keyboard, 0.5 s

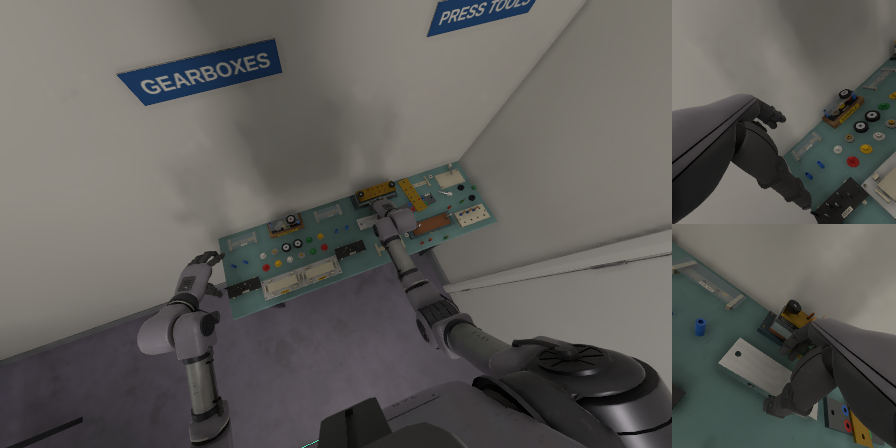R 171 889 372, 0 100 0, -30 0 95, 66, tips 15 6 125, 24 88 126, 5 88 125, -14 88 122, -36 87 110. L -354 701 107, 1 97 23, 10 23 -97, 96, tips 15 12 123, 26 -105 124, 5 -106 125, -16 -106 122, -40 -102 103. Base. Camera 933, 0 93 36, 100 0 0

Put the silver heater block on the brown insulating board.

R> f3 x5 index 0 0 -1 middle 0 -2 0 ring 1 -3 0
